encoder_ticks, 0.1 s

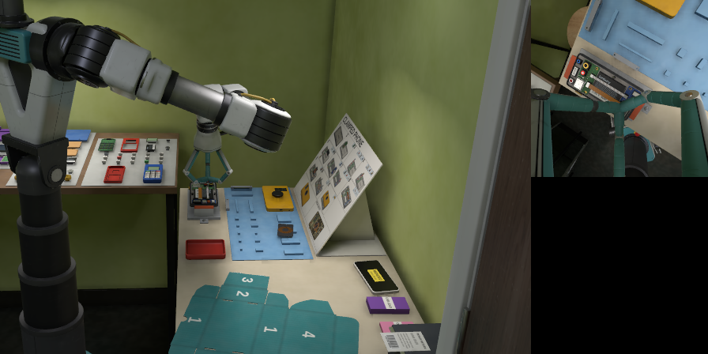R joints 54 54 -72 110 -118 73 15, 468 -154 883, 19 13 -97, -75 -62 -23, 0, tips 0 -3 164, 4 2 165, -4 2 165. Torso joints 461. Base. Camera -913 -1261 1677, 77 50 -39, 56 -82 4
2668,2660,1227,3299,708,2884,2221,0,0,-3,164,4,2,165,-4,2,165,461,0,0,2048

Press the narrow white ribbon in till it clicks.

2665,2659,1226,3296,707,2881,2219,0,0,0,163,-3,0,163,3,0,163,461,0,0,2048
